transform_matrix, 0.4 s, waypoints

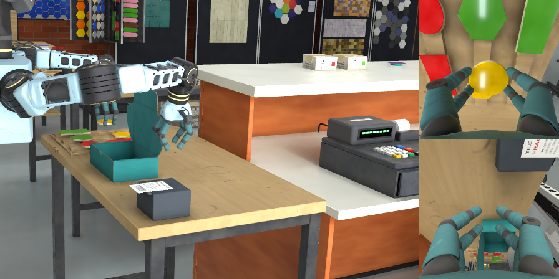R 468 -289 144, 0 26 -97, -100 0 0, 24, tips 19 -20 131, 19 20 131, -19 20 131, -19 -20 131. L 506 403 65, 1 2 -100, -5 100 1, 55, tips 19 35 131, 19 -36 131, -19 -35 131, -19 35 131. Base. Camera -266 -1884 581, 46 86 -24, 88 -46 4
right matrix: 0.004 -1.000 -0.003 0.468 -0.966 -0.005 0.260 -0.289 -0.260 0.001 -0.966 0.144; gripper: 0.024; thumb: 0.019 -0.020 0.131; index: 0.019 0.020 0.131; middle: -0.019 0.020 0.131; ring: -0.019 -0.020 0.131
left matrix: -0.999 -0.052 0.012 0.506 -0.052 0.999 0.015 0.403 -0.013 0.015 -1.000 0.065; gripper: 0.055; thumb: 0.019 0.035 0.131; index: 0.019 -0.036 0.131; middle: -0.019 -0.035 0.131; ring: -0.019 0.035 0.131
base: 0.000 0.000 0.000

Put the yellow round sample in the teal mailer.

right matrix: 0.004 -1.000 -0.002 0.468 -0.966 -0.005 0.260 -0.289 -0.260 0.001 -0.966 0.144
left matrix: -1.000 -0.028 0.002 0.434 -0.028 1.000 0.004 0.247 -0.002 0.004 -1.000 0.085; gripper: 0.040; thumb: 0.019 0.026 0.129; index: 0.019 -0.021 0.129; middle: -0.019 -0.020 0.128; ring: -0.019 0.020 0.128
